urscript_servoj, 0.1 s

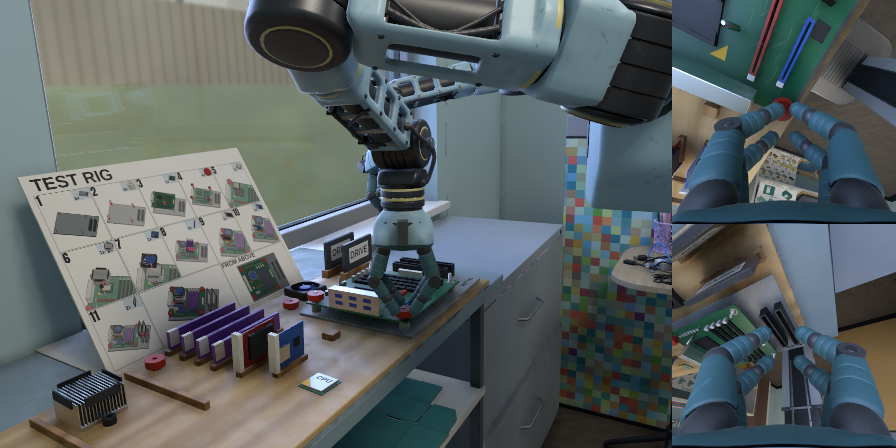R joints 97 30 -106 73 -61 90 -28, 490 -141 134, -35 14 -93, -38 -92 0, 23, tips 19 -20 131, 19 19 131, -19 19 131, -19 -19 131. L joints 110 38 -126 128 -90 65 -69, 339 135 62, -3 6 -100, -89 -45 0, 5, tips 19 13 131, 19 -7 129, -19 -14 131, -19 14 131. Torso joints 676. Base. Camera -4 783 342, 56 -80 -22, -82 -56 -5
servoj([1.6948, 0.5201, -1.8549, 1.2671, -1.0574, 1.5699, -0.4929]) # right
rq_move(202) # right
set_thumb([0.019, -0.020, 0.131]) # right
set_index([0.019, 0.019, 0.131]) # right
set_middle([-0.019, 0.019, 0.131]) # right
set_ring([-0.019, -0.019, 0.131]) # right
servoj([1.9172, 0.6578, -2.2054, 2.2265, -1.5775, 1.1380, -1.1979]) # left
rq_move(245) # left
set_thumb([0.019, 0.013, 0.131]) # left
set_index([0.019, -0.007, 0.129]) # left
set_middle([-0.019, -0.014, 0.131]) # left
set_ring([-0.019, 0.014, 0.131]) # left
set_torso([0.676])
set_base([0.000, 0.000, 0.0000])

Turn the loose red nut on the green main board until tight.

servoj([1.6936, 0.5183, -1.8549, 1.2626, -1.0572, 1.5709, -0.4955]) # right
set_middle([-0.019, 0.019, 0.130]) # right
set_ring([-0.019, -0.018, 0.130]) # right
servoj([1.9154, 0.6378, -2.2196, 2.2027, -1.6144, 1.1288, -1.8768]) # left
rq_move(216) # left
set_thumb([0.019, 0.014, 0.131]) # left
set_index([0.019, -0.020, 0.134]) # left
set_ring([-0.019, 0.014, 0.132]) # left
set_base([0.000, 0.000, 0.0001])
